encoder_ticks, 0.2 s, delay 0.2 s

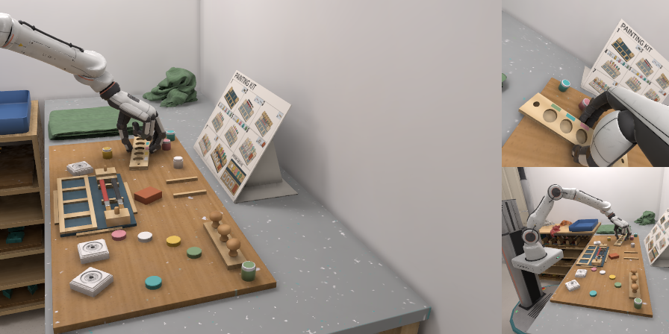R joints -48 34 83 -53 50 60, 609 477 836, 0 0 -100, 100 1 0, 49, tips 21 30 176, 34 100 178, 9 100 178, -14 57 86, -30 57 78. Torso joints 391. Base. Camera 733 -1030 1416, 14 91 -40, 99 -14 4
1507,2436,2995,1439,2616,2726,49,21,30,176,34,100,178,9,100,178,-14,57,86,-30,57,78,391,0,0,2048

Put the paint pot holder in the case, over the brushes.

1508,2423,2986,1442,2647,2709,34,22,48,173,33,90,176,9,92,176,-14,59,81,-30,59,74,391,0,0,2048
